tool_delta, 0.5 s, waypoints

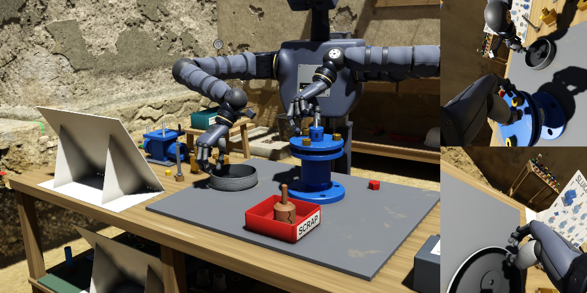R -42 459 1372, 0 100 -1, -84 0 -55, 22, tips 15 29 124, 24 65 125, 6 65 125, -10 40 66, -22 39 60. L 236 339 1346, 4 94 -34, 99 0 14, 37, tips 15 -21 125, 24 -73 126, 6 -73 125, -10 -40 66, -22 -39 59. Camera 536, -1 27 96, 100 5 0

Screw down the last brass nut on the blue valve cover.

R500500500500500500501t501499500i500500500m500500500r500500500l500500500 L479514508499500498499t500500500i500500500m500500500r500500500l500500500
